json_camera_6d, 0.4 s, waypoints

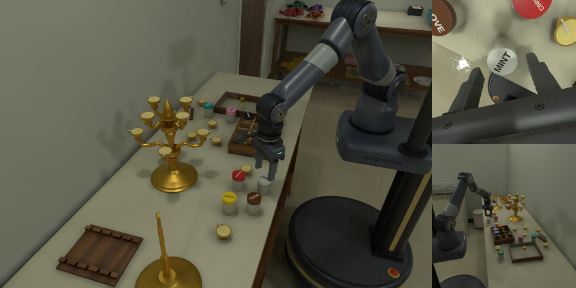R 154 85 1005, 0 82 58, -46 -51 73, 58. Base. Camera 729, 0 -82 -57
{"arm": {"position": [0.154, 0.085, 1.005], "rotation": [-0.886, 0.269, -0.378, -0.464, -0.509, 0.725], "gripper": 0.058}, "base": [0.000, 0.000, 0.000]}

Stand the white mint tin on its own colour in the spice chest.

{"arm": {"position": [0.154, 0.106, 1.017], "rotation": [-0.886, 0.268, -0.379, -0.464, -0.508, 0.726], "gripper": 0.058}, "base": [0.000, 0.000, 0.000]}
